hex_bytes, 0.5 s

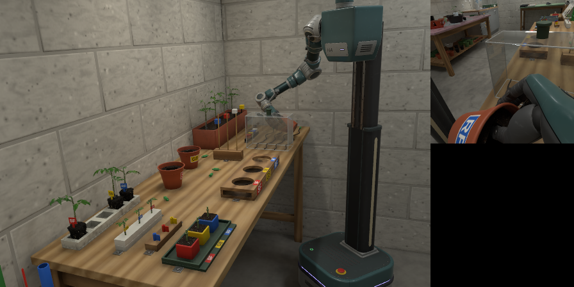R 350 460 1916, 62 72 -31, -33 -12 -93, 15, tips 13 25 124, 21 55 125, 4 55 125, -13 50 121, -28 51 109. Base. Camera 549, -2 27 96, 100 6 0

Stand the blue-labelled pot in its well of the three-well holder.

8D381F7288BF458904FE58137F98017FD7F27F1800800800800800800800800800800800800
